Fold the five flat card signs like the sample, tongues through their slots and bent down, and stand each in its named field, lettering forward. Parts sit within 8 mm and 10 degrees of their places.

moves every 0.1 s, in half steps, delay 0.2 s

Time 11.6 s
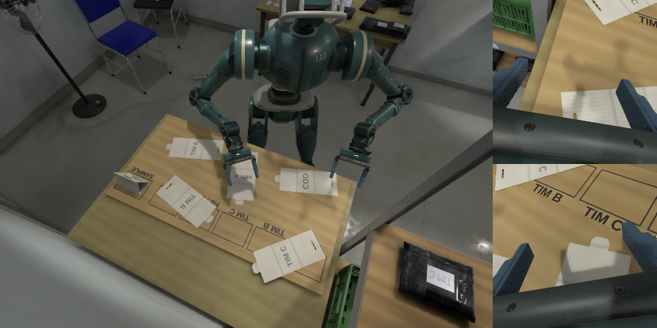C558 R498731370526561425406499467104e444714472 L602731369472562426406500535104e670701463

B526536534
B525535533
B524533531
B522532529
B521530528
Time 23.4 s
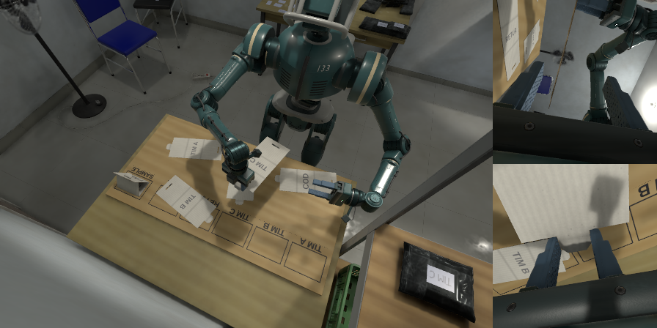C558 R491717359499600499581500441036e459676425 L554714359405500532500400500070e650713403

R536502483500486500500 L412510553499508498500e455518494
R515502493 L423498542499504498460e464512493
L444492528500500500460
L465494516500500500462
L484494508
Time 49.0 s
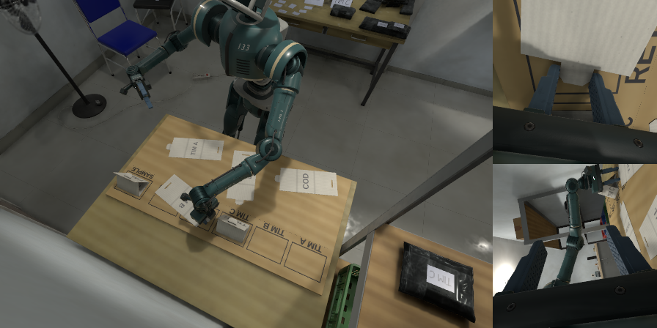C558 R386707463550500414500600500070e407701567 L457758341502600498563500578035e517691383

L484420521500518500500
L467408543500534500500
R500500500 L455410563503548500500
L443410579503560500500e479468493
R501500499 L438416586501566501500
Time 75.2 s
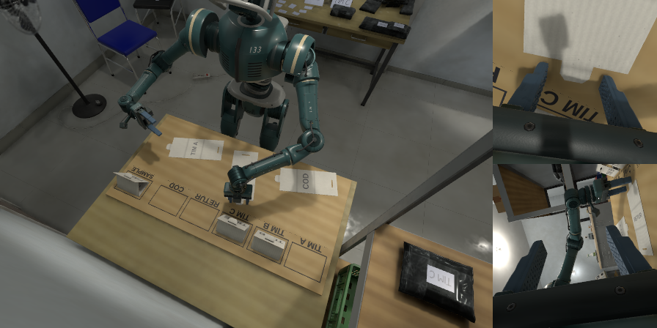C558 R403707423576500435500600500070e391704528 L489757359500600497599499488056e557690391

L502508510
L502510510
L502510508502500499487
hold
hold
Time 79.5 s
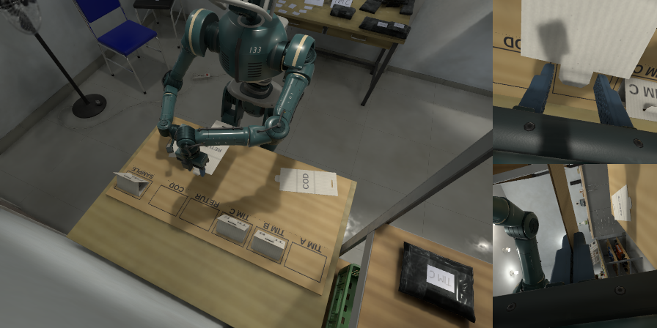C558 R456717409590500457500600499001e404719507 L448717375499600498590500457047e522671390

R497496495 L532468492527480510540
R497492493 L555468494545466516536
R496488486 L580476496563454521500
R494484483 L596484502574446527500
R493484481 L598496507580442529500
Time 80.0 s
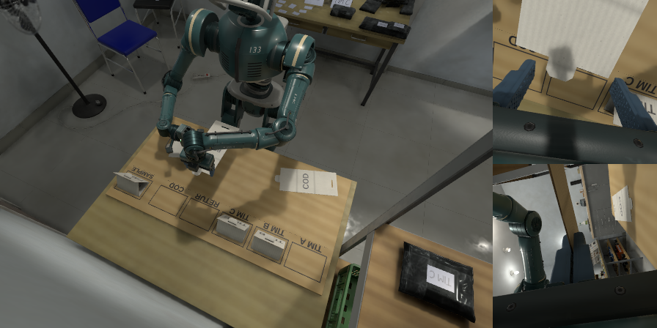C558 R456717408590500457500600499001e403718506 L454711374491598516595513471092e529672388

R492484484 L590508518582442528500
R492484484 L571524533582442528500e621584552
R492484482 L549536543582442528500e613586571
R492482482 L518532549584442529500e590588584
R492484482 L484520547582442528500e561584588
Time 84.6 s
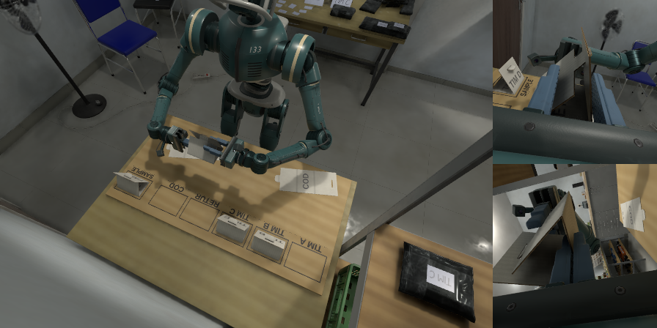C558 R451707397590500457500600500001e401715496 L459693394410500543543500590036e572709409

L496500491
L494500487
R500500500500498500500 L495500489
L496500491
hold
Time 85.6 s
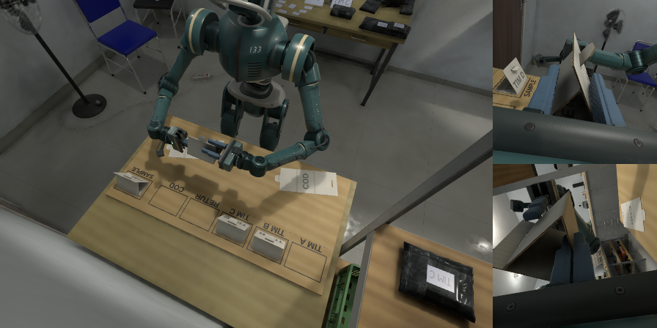C558 R451707397590500456500600500001e401715495 L458693391410500543543500590036e569709408

R494506478490512507500 L514452478490494487500
R494508474488516508500 L513454476485484476466
R495508471489518510500 L506474480482470466500
R496510473489516510500 L500496485481460458500
R494510474489516510500 L496510491481454458500
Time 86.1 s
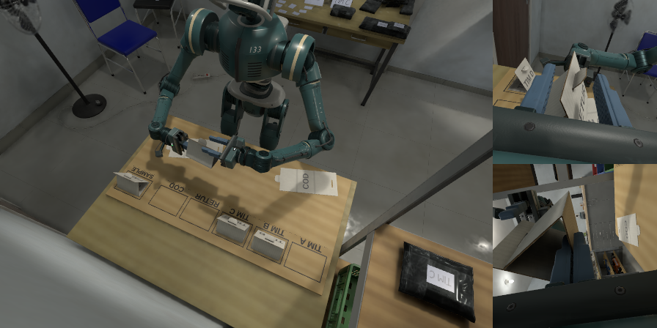C558 R450708393586501449495600493001e403716495 L461684386408511539539504592041e573701402

R492510473488516508500 L497518493481452465500
R494510474488516508500 L497518493486448480500
R494510474489516510500 L496516491490446493500
R494508474489516510500 L497514493494446511500
R496508473490516507500 L497510493497446526500e473606555
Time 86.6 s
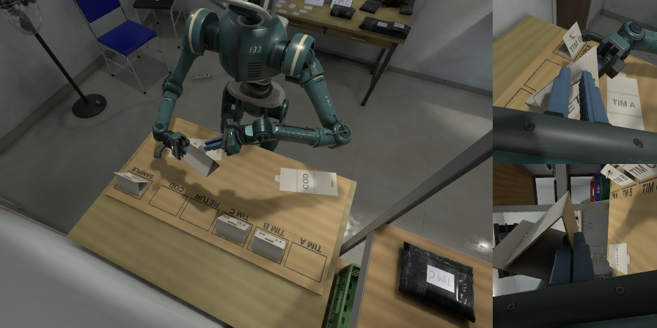C558 R448711386578502437485598484001e406718495 L460686383410543495501514599012e580685395

R497510475490516507500 L502506490501446535500e456644589
R495510476491516509500 L508508483503446539500e446642611
R495508480493514508500 L510510480503452534500
R498508486494510505500 L509508482502464523500
R499506489495506503500 L506506489500476515500
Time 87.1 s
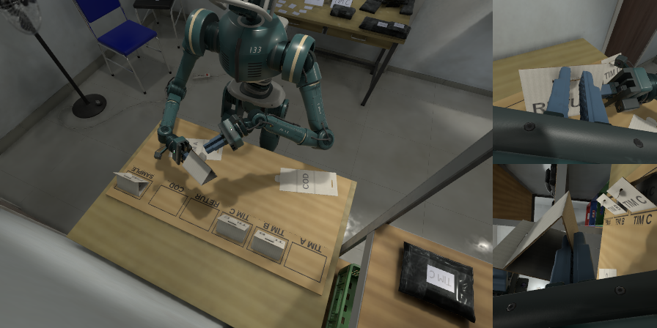C558 R447713379568501426475594478001e410721494 L460689381416524452452508588012e572712412

hold
L501502497
hold
hold
L489502492
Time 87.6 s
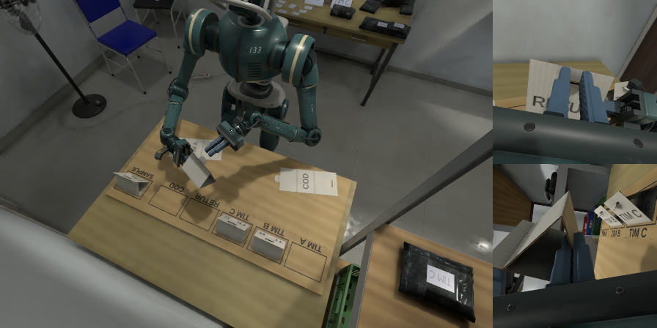C558 R447714376564500423471593476001e412722493 L461690379424514437436500577012e567722424

L479502483
L475504481
L478504482
L489510490
L498516501
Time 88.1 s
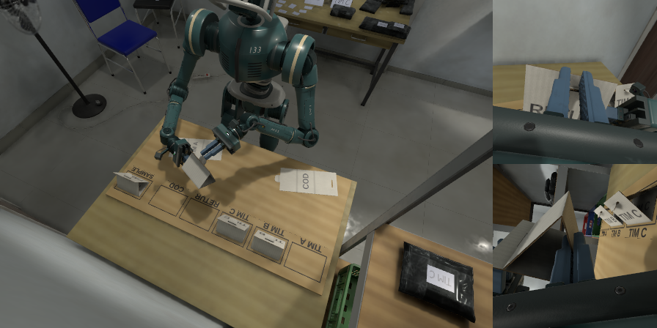C558 R447714376564500423471593476001e412722493 L457690376424514437436500577012e563721423

L504522505
L507524506
L504526503
L499524498
L495526494
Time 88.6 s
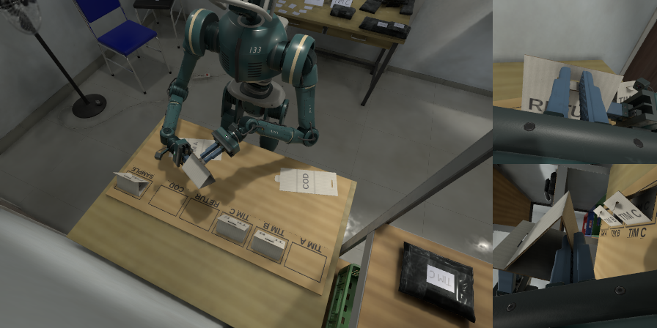C558 R447715376564500423471593476001e412722493 L457695376423513437436500577012e564723425

L492522493
L493514494
L494506496
L494502496
L496498497502500499534
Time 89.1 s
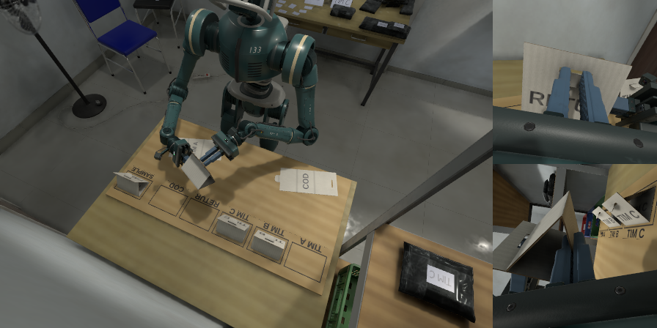C558 R446715376563501422471593477001e412722493 L456699375424513437436500577012e564724427

L496496497
L496496500
hold
R504498503
hold
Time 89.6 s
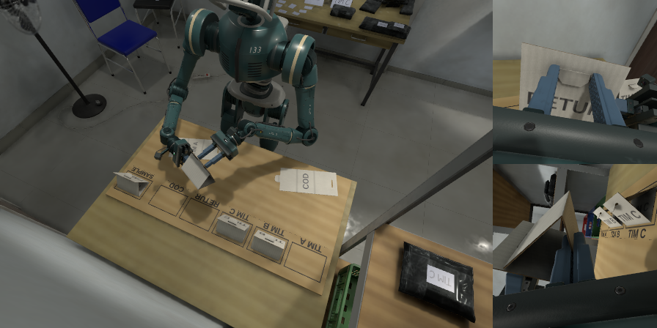C558 R447714376563500422471593477001e412722493 L455698375424514437436500577041e563723426

hold
L499496498
hold
L496496497
L496496497500500500486
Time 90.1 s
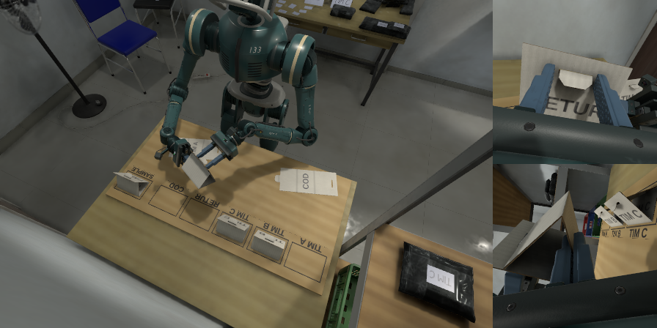C558 R447714376564500423471593476001e412722493 L455698374424514437436500577046e563723426

hold
hold
hold
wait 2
R501500502500498500521 L500500500500500500496
hold
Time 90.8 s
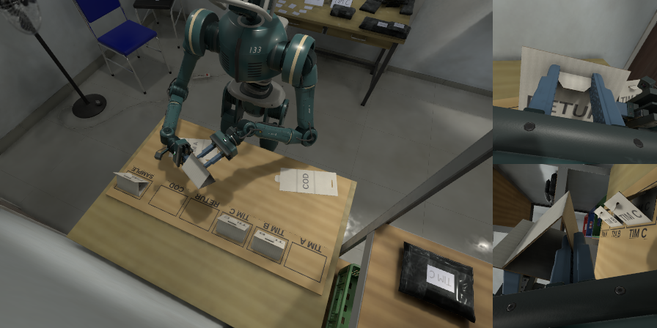C558 R447714376563500423471593476001e412722493 L455697374424514437436500577035e562723425

hold
hold
hold
hold
R494500505
R486500518
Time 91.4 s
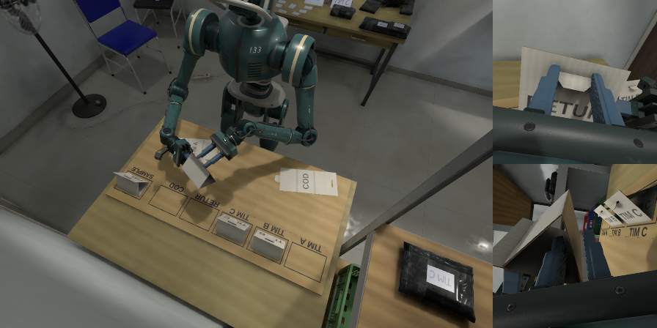C558 R447714376564500423472593476022e412722493 L455697374424514437436500577035e562723425

R470500536
R453500555 L499502498500498500500
R438498571504498498540e465488567 L498514490506490495500
R427494580507496492540e459478572 L495534476516476488500
R418488585513492485540 L492558460526462479500e419510511
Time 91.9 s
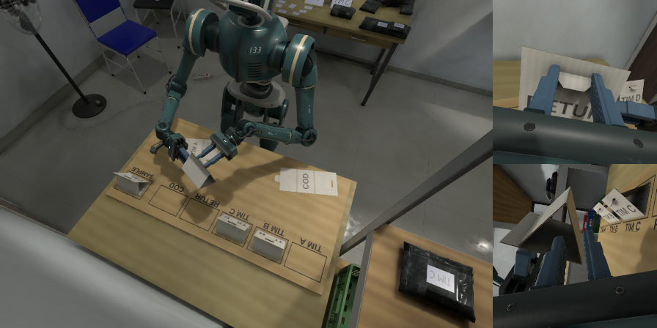C558 R439714386564500423472593476022e409722500 L455698374424515436435500576035e562723426

R412484590518488481538 L491582447536448472500e392504511
R408482592521486479500 L485592441536450472500
R408480592520486477500 L481590440526464479500
R415480584518486478500 L478586439515480489500
R429482571518488481500 L476582439
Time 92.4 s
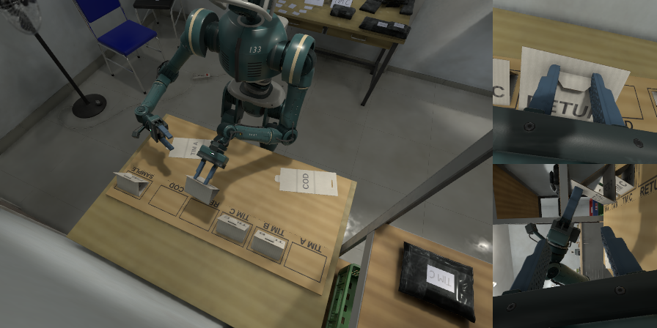C558 R417710409571501429487599489064e398713519 L452717361457545422412499547035e541724428

R449488551514490487500 L476574443502498499500
R471494529507494492500 L482562457
R488498512 L489548472
L495536489
L498524496
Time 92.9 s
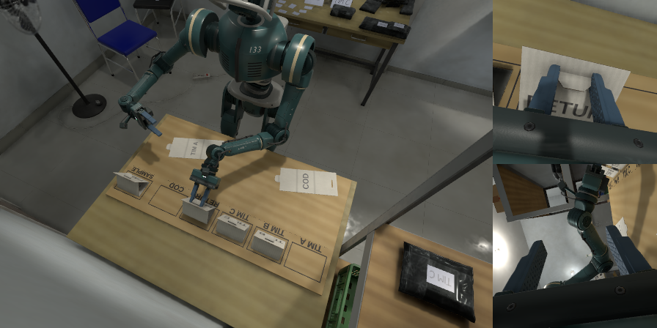C558 R403707423576500435500600500070e392705528 L446736347465551421409500541035e532721426

L500516500
L500508500
hold
L500504500500500500500
hold
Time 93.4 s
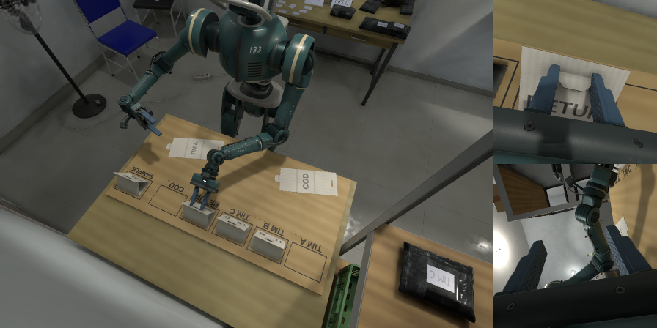C558 R403707423576500435500600500070e392705528 L446740346464550421409500542035e531721426

hold
L500502500502500499515
hold
hold
hold
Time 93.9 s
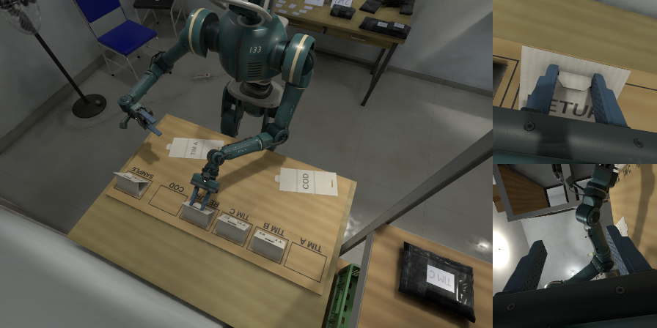C558 R403707423576500435500600500070e392706528 L446741347464550421409500542043e531721427

L502496504
L506490513e513504500
L517484527500502500540
L530476541500502500540
L551474549502506499540
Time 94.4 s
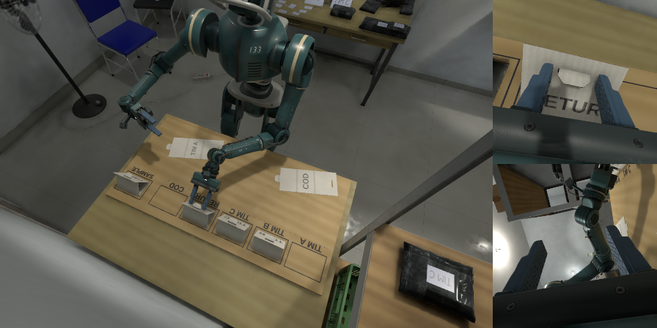C558 R403707423576500435500600500070e392706528 L447739348464550421409500542050e532722427

L576478549503512496540
L598484545505518496532
L613488544506522495500e639498504
L619490542506522495500e648480501
L621490543508524494500
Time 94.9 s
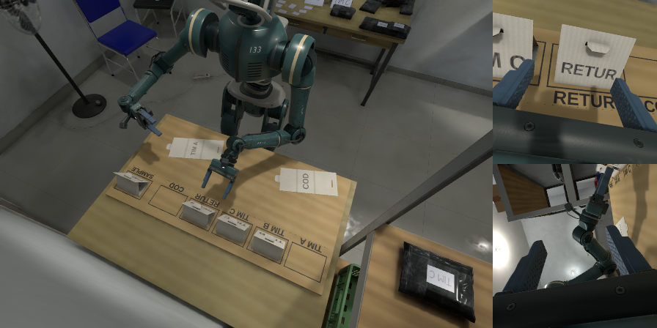C558 R403707423576500435500600500070e392706528 L466734361457553427414500551094e551727431

L619490542508524494500
L616490541506522495500
L595492533505518497500
L568494523505514497500
L539496513504508498500
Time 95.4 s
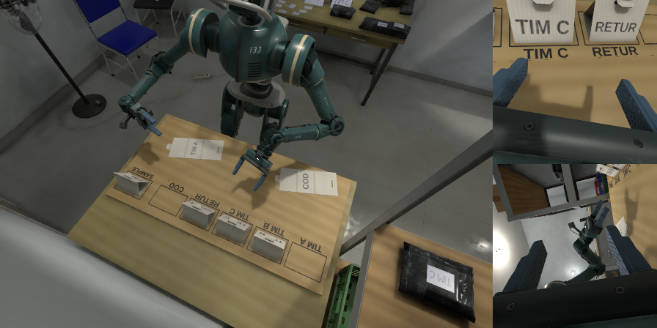C558 R403707423576500435500600500070e392706528 L497732372446560441426501567104e591715433

L516498506
hold
hold
B500500499
B499500493
B499499482
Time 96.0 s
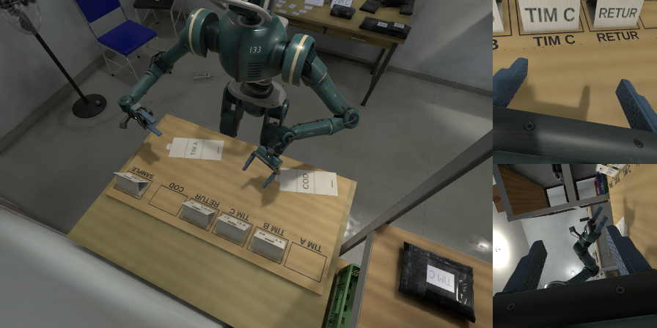C558 R403707423576500435500600500070e392706528 L504731374444562445430500571104e604705434

L500500500 B498499469
B497499457
B496498447
B495498438
B494498430
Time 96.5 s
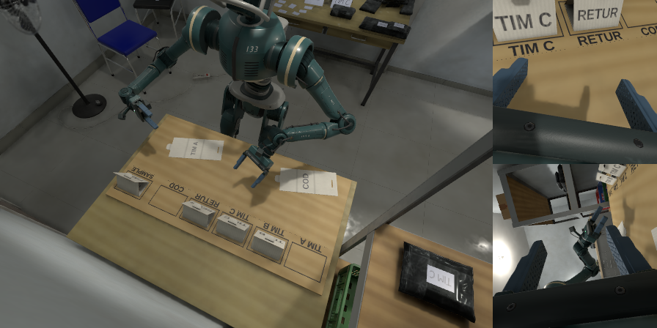C558 R396707435569500428500600500070e395706538 L491731376438562451437500578104e598705426

B494498424
B495497423
B495497422
B494498424
B494498428
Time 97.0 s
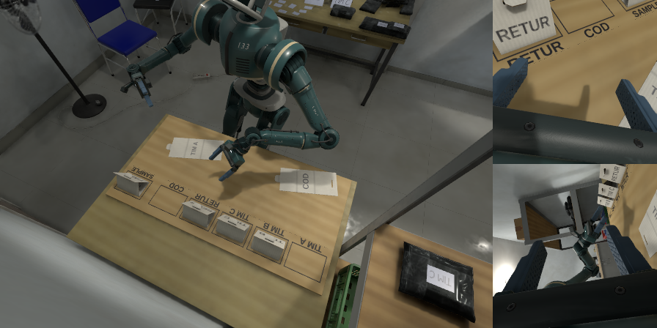C558 R384707470547500412500600500070e410706568 L460731387428562469460500592104e578705408

B495498435
B496498444
B496499453
B497499465
B498499477
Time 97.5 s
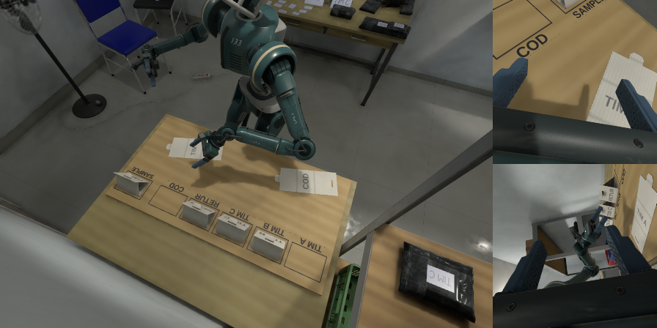C558 R382707503524500403500600500070e431706593 L435731404422562487484500599104e553705395

B500500490
hold
hold
hold
hold
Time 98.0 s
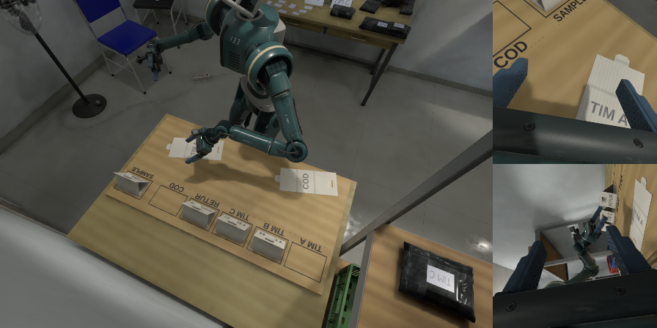C558 R382707510519500402500600500070e439706598 L430731409422562492489500599104e546705393

hold
hold
L496502504492508494500
L490504511483520485500
L481508515469536473500
L476512522455550464500
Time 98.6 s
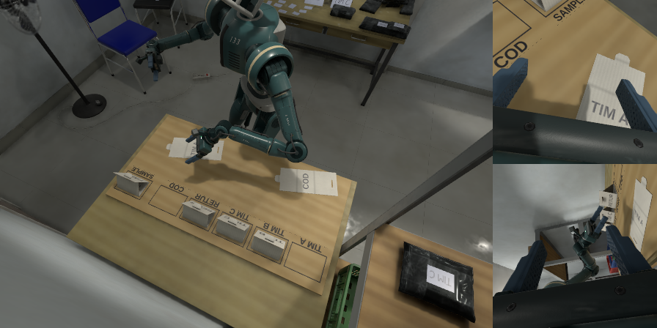C558 R383707510519500402500600500070e439706598 L430731409422563492492502600104e545705392

L472512526451562460500
L472512526451568460500
L469510527452574463500
L469510527457578465500
L469508527461580470500
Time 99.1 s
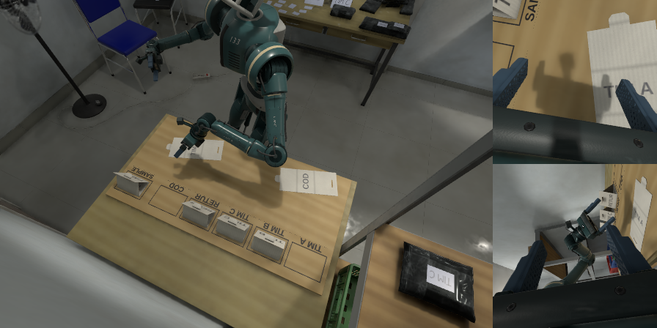C558 R382707510519500402500600500070e439706598 L424734415442582496542534584104e522702385

L467508526464582473500
L466508528467582477500
L466508528470584479500
L467506526473586482500
L467506526477586484500
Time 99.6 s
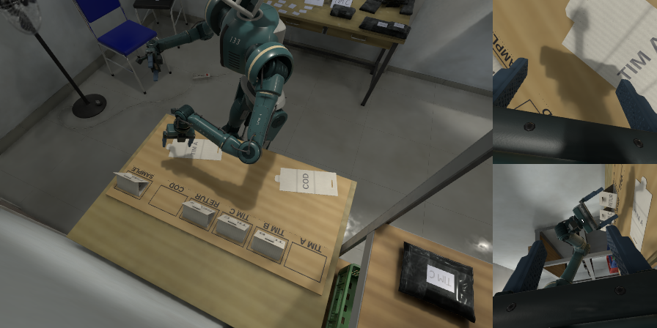C558 R382707510519500402500600500070e439706598 L415736422465594498592535518104e498697385

L466506528479588483500
L464506527481588484500
L464506527485588486500
L467508526487588485500
L470512525490590484500
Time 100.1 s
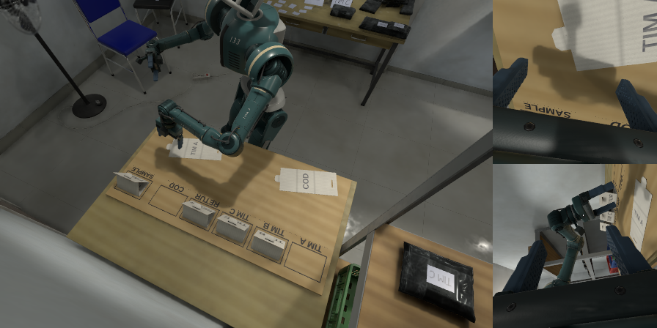C558 R382707510519500402500600500070e439706598 L406738429480598499578515439104e481690390

L473516522493588483500
L481528515496578485500
L488538510497566487500
L497538505497544492500
L499526502500524496500
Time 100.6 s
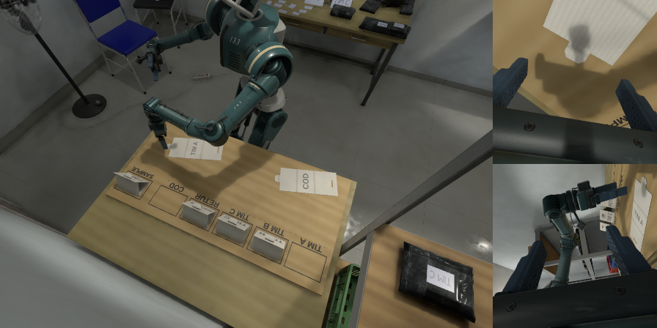C558 R382707510519500402500600500070e439706598 L399742435496600500513501401104e467685399

L503514499501510498500
hold
L500502500
hold
hold
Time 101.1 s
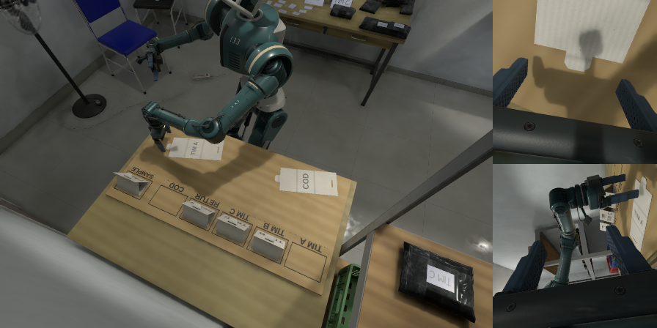C558 R382707510519500402500600500070e439706598 L398748436500600500490500400104e465686402

L501508498499500502460
L501518498499500502460
L501530498498500504460
L499534497500500504460
L502532496501498503463
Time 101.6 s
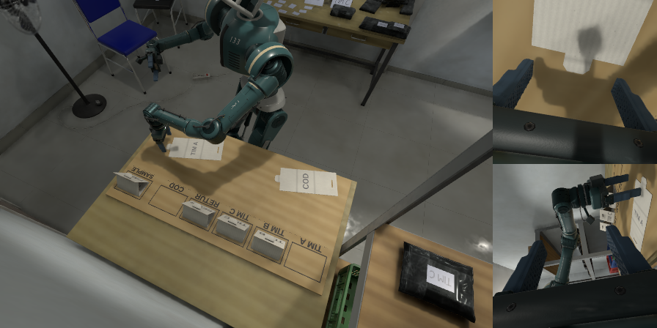C558 R382707510519500402500600500070e439706598 L398751435499600500490500400088e466687402

L504526497
L503518499499500502500
L502512501
L505508498
L509508500
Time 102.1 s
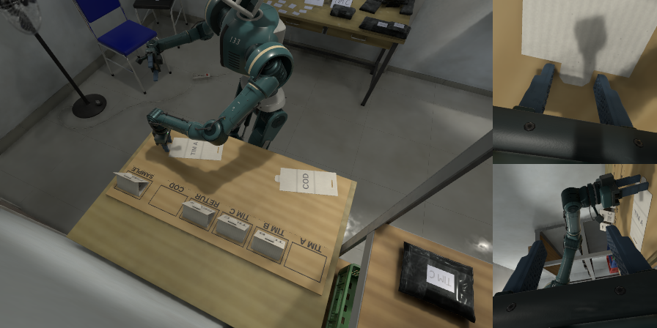C558 R382707510519500402500600500070e439706598 L399758435497600500491499400046e467690403

L509510500
hold
L507510499501500498487
hold
hold
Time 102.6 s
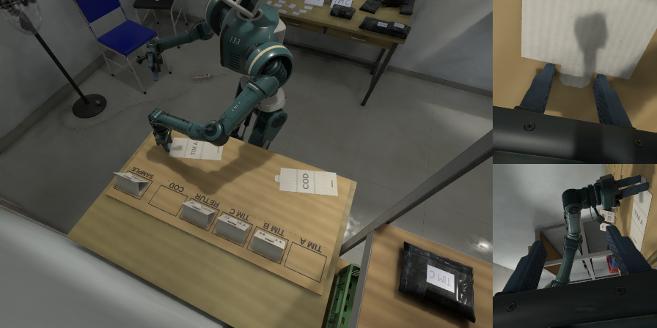C558 R383707510519500402500600500070e439706598 L399758435496600500491499400046e468690403

hold
hold
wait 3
L504496500
R501502498 L504478502
R511504487500496500500 L496444503500496500500
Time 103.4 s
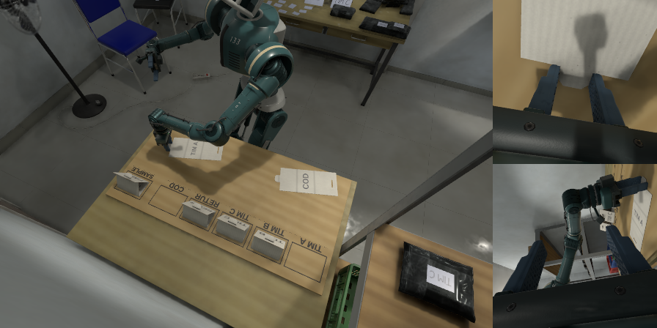C558 R383707510519500402500600500070e439706598 L400758435496600500491499400035e468690402

R525510472500492500500 L493416505500492500500
R544522446500486500500 L487394509501486498500
R564534425500482500500 L480384513501476498500
R575536412499478502500 L466386523501462498500
R579536407499476502500 L457398532501450498500
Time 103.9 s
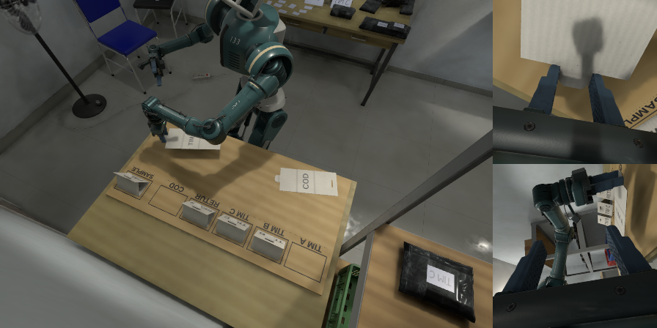C558 R389710501526500404500600500070e439708596 L398738436497600500499500400035e466684400

R575532408500480500500e492528449 L456426534498446499500
R568526407502484501500 L460450531498452499500
R558510410 L474474521500468500500
R544496419500498500460 L489490508500486500500
R531492442500500500460 L497498501500496500500
